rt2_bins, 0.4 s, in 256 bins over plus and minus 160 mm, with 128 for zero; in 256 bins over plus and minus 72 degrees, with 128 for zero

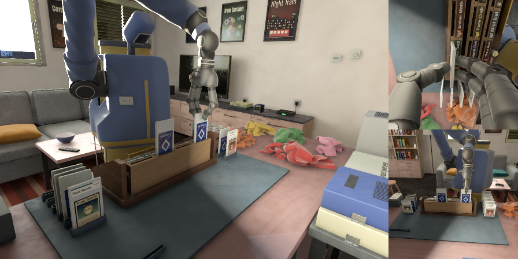R 550 176 242, -4 -2 -100, -91 -41 5, 9, tips 0 -17 176, 15 14 178, -15 14 178. Base. Camera 1341 -219 436, -87 40 -28, 41 91 4

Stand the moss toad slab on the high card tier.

0 128 128 128 128 128 128 224 128 127 128 128 129 128 128 129 128 128 128 128
